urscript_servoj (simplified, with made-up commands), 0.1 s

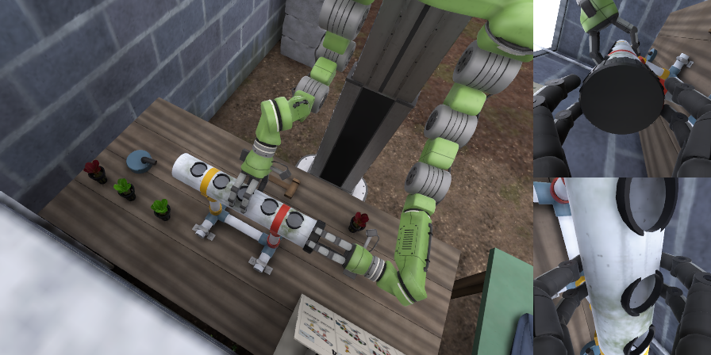R joints 3 -17 74 71 38 -111 37, 604 -213 1051, 59 1 -81, 81 -5 59, 72, tips 18 -44 146, 18 44 146, -18 44 146, -18 -44 146. L joints 6 31 17 45 130 -121 -22, 611 1 1056, -3 -100 -4, -42 5 -91, 93, tips 18 55 147, 18 -54 147, -18 -54 147, -18 55 147. Torso joints 736. Base. Camera 927 -50 1825, -47 -16 -87, -46 88 8
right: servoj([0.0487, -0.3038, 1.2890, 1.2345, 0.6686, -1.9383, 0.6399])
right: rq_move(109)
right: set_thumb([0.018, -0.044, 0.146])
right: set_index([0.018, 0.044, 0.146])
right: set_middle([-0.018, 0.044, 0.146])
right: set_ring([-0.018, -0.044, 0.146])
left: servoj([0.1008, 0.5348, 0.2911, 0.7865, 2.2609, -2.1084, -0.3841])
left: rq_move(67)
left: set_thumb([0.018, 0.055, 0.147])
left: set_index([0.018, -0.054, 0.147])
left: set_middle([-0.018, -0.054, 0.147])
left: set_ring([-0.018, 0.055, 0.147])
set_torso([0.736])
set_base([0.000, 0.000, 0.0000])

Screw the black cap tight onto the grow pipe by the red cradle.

right: servoj([0.0489, -0.3025, 1.2852, 1.2329, 0.6667, -1.9357, 0.6353])
right: rq_move(140)
right: set_thumb([0.018, -0.006, 0.137])
right: set_index([0.019, -0.014, 0.121])
right: set_middle([-0.017, -0.014, 0.121])
right: set_ring([-0.017, 0.017, 0.122])
left: servoj([0.1012, 0.5185, 0.3472, 0.7243, 2.2645, -2.1069, 0.0889])
left: rq_move(66)
set_base([0.000, 0.000, 0.0002])
